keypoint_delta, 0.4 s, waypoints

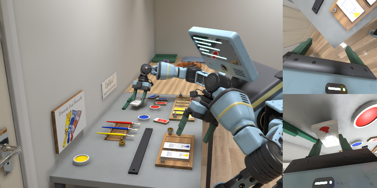R -29 599 1769, -25 87 -42, 86 0 -51, 55. L 181 470 981, -40 92 -7, 87 40 30, 110. Base. Camera 644, 0 30 95, 100 1 0

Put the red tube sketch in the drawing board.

R533447404499507540473511523 L500500500 B500500500
